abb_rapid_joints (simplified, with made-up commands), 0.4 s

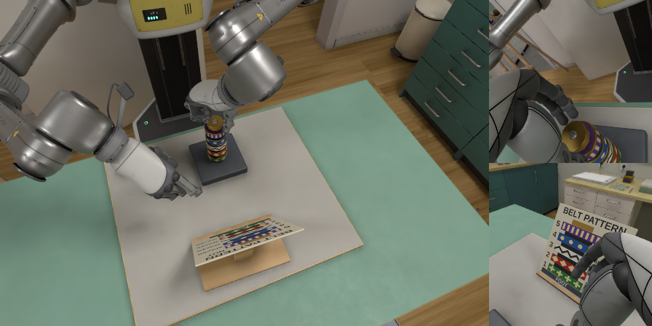R joints 72 49 -46 69 -84 64 -160, 736 -98 994, -19 48 -85, 94 34 -1, 43, tips 12 10 131, 16 92 132, 7 47 80, -11 43 71. L joints 105 34 -81 68 145 -90 -84, 621 -2 998, 0 1 -100, 77 64 1, 48, tips 13 -18 134, 26 -83 136, 7 -83 136, -11 -45 69. Torso joints 581. Base. Camera 1077 -111 1561, -49 20 -84, 34 94 3
T_ROB_R: MoveAbsJ [71.8,48.7,-45.5,69.2,-83.9,64.0,-160.2], v10, fine, tool0;
T_ROB_R: g_MoveTo 42.8;
T_ROB_R: Set_thumb [12.3,10.4,130.7];
T_ROB_R: Set_index [16.0,92.1,132.2];
T_ROB_R: Set_middle [6.9,46.6,80.3];
T_ROB_R: Set_ring [-11.0,43.5,71.0];
T_ROB_L: MoveAbsJ [105.0,33.9,-81.5,67.7,145.4,-90.0,-83.9], v10, fine, tool0;
T_ROB_L: g_MoveTo 48.1;
T_ROB_L: Set_thumb [13.3,-18.5,134.4];
T_ROB_L: Set_index [25.7,-82.9,135.7];
T_ROB_L: Set_middle [6.8,-82.8,135.6];
T_ROB_L: Set_ring [-11.2,-44.7,68.9];
Set_torso [581.2];
Set_base [0.0,0.0,0.0];

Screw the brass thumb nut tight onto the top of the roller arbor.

T_ROB_R: MoveAbsJ [71.9,48.6,-45.5,69.1,-83.8,64.1,-160.4], v10, fine, tool0;
T_ROB_R: g_MoveTo 43.0;
T_ROB_R: Set_thumb [11.8,10.4,130.7];
T_ROB_R: Set_index [16.1,92.3,132.1];
T_ROB_R: Set_middle [6.9,46.6,80.4];
T_ROB_R: Set_ring [-10.9,43.5,71.1];
T_ROB_L: MoveAbsJ [106.3,44.5,-85.2,85.1,142.0,-64.7,-55.4], v200, fine, tool0;
T_ROB_L: g_MoveTo 48.5;
T_ROB_L: Set_thumb [13.1,-18.7,134.4];
T_ROB_L: Set_index [25.7,-83.0,135.7];
T_ROB_L: Set_middle [6.9,-83.4,135.5];
T_ROB_L: Set_ring [-10.4,-43.1,71.1];
Set_base [0.1,0.2,0.0];
